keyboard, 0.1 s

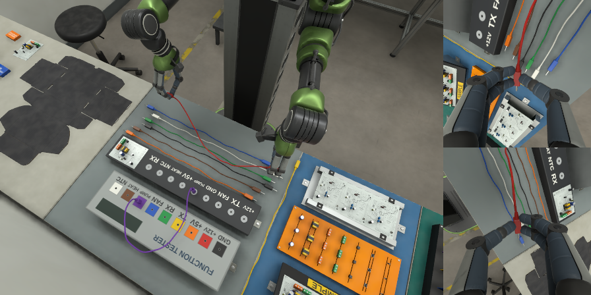R -186 650 509, -7 91 -41, -68 -34 -65, 5, tips 0 -10 143, 12 12 146, -12 12 146. L 153 681 246, -16 92 -35, 14 37 92, 5, tips 0 11 143, 12 -11 146, -12 -10 146. Base. Camera 796, -1 91 42, 100 1 0

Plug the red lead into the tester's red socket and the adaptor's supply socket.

R> d8 r11 s12 k3 e2 l1 x5 L> a4 r9 s8 q2 j3 x5
